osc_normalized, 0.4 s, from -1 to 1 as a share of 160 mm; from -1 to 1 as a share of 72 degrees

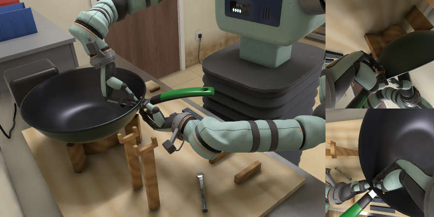R 507 -32 1018, -42 78 -46, 44 -27 -86, 0, tips 12 35 104, 18 40 105, 3 38 104. L 495 -24 1008, 23 -81 53, 19 57 80, 3, tips 15 -27 90, 16 -48 91, 6 -37 60. Base. Camera 831 484 1397, -52 -65 -56, -75 66 -7

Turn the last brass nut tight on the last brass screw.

[0.000, 0.000, 0.000, 0.000, 0.000, 0.000, 0.99, 0.000, 0.000, 0.000, 0.000, 0.000, 0.000, 0.000, 0.000, 0.000, 0.006, 0.002, 0.004, -0.128, 0.332, -0.128, 0.86, -0.001, -0.007, -0.001, 0.000, -0.007, 0.002, 0.000, 0.000, 0.000, 0.000, 0.000, 0.000]
